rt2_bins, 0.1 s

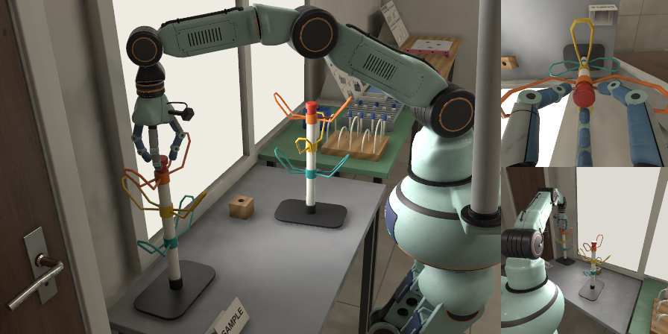R 621 209 372, 0 0 -100, 72 69 0, 46, tips 0 -31 147, 27 15 147, -27 16 146. Base. Camera 218 1193 830, 18 -89 -43, -98 -18 -4

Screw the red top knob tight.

0 128 128 128 128 128 129 184 128 132 128 124 126 128 131 126 129 128 128 128
